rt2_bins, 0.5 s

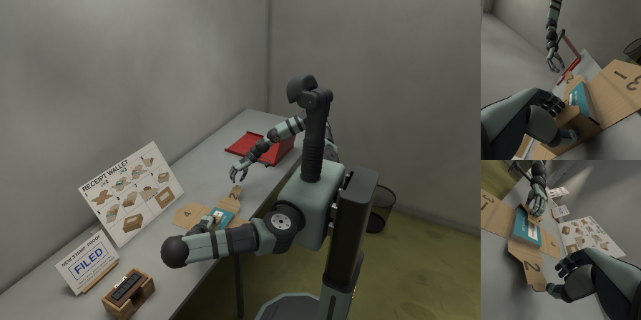R 464 -211 99, 15 19 -97, 57 79 24, 24, tips 13 22 104, 18 61 105, 3 57 105, -11 57 102. L 430 70 44, 15 -44 -89, -28 84 -46, 44, tips 12 -11 104, 18 -67 105, 3 -68 105, -10 -68 102. Base. Camera -199 867 1061, 43 -71 -56, -87 -50 -3

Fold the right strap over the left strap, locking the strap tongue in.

0 128 121 123 145 115 199 194 128 128 128 128 125 128 128 128 127 128 128 128 128 128 128 128 128 128 118 128 128 128 128 128 128 128 128 128 128 128 128 128 128 128
